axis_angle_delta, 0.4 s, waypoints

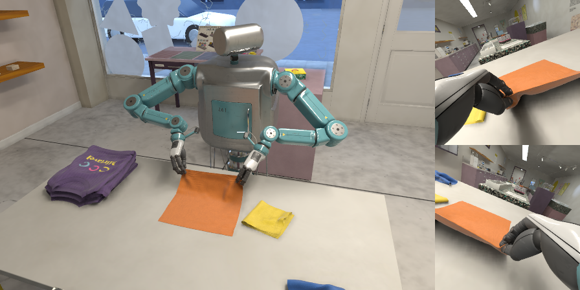R 439 -127 870, 20 37 -91, 98 -8 19, 0, tips 13 46 122, 21 51 124, 4 53 125. L 438 127 871, 17 -41 -89, -99 -8 -15, 0, tips 15 -51 120, 24 -56 125, 3 -54 124. Base. Camera 1458 420 1618, -82 -31 -48, -33 94 -4

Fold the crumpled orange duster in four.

right position: -3.2 -0.1 -1.8; rotation: -0.11 0.86 0.50 1.7; thumb: 0.6 2.6 -1.4; index: -0.2 -1.9 -1.0; middle: 0.1 -0.9 -0.5
left position: -3.2 -0.1 -1.8; rotation: 0.05 0.92 -0.40 1.6; thumb: 0.4 -1.9 -1.1; index: -0.5 2.2 -1.1; middle: 0.1 0.9 -0.4
base: 0.0 0.0 0.0
